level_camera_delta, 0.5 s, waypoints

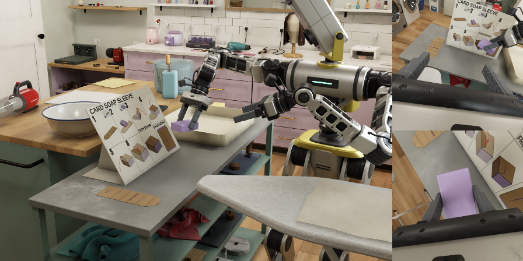R -40 528 1665, -38 85 -37, -69 0 72, 59. L 149 419 1426, -88 38 29, 31 1 95, 110. Base. Camera 702, 0 32 95, 100 0 0

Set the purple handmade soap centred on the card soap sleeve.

R501500501500500500490 L500500500 B517498337
